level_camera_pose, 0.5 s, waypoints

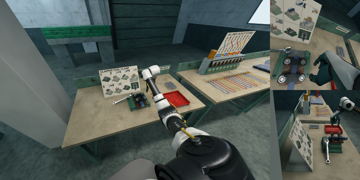R 108 522 619, -13 96 -25, 16 27 95, 18, tips 15 24 125, 15 70 126, 7 43 74, -10 40 66, -21 39 60. Base. Camera 1568, 0 65 76, 100 0 0
R527631405487596475516527595018t500500500i500500500m500500500r500500500l500500500 B500500500

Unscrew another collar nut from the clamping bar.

R525632407479596482564527572018
